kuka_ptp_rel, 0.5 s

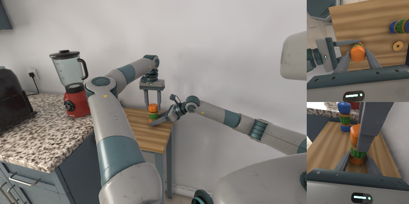R joints 66 16 -62 91 -122 54 8, 738 135 879, 44 71 -55, 85 -52 0, 56. L joints 106 19 -97 63 -76 95 -162, 737 134 967, 0 1 -100, 45 89 1, 56. Torso joints 565. Base. Camera -34 251 1388, 89 -14 -44, -18 -98 -5

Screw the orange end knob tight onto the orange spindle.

R: PTP_REL {A1 -0.08, A2 0.01, A3 -0.03, A4 0.00, A5 -0.07, A6 -0.07, A7 -0.01}
R: GRIP(46.1)
L: PTP_REL {A1 1.65, A2 -0.23, A3 -3.72, A4 0.12, A5 2.85, A6 -2.04, A7 54.98}
L: GRIP(66.9)
SET_torso({t1 1.0})
